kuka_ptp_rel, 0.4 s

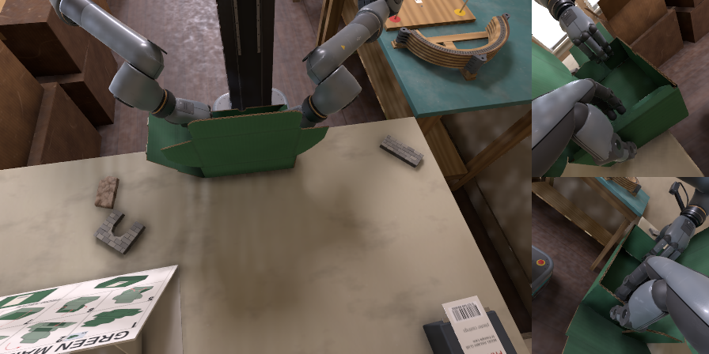R joints 24 67 -37 111 97 -62 -54, 481 -213 860, 0 0 -100, 7 100 0, 0, tips 17 36 123, 24 50 124, 6 50 124, -13 49 121. L joints 38 26 -41 90 72 -75 -48, 540 0 847, -1 -1 -100, 7 100 -1, 47, tips 17 -16 123, 26 -79 124, 6 -81 125, -15 -76 121. Torso joints 677. Base. Camera 986 -140 1520, -45 9 -89, 19 98 1

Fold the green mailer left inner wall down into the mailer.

L: PTP_REL {A1 -0.63, A2 0.24, A3 0.22, A4 -0.27, A5 0.08, A6 0.53, A7 -0.64}
L: GRIP(39.4)
L: SET_thumb({thumb_x 0.0, thumb_y -5.0, thumb_z -0.9})
L: SET_index({index_x 0.1, index_y 3.1, index_z 0.0})
L: SET_middle({middle_x 0.0, middle_y 2.2, middle_z -1.0})
L: SET_ring({ring_x 0.3, ring_y -0.9, ring_z -0.3})
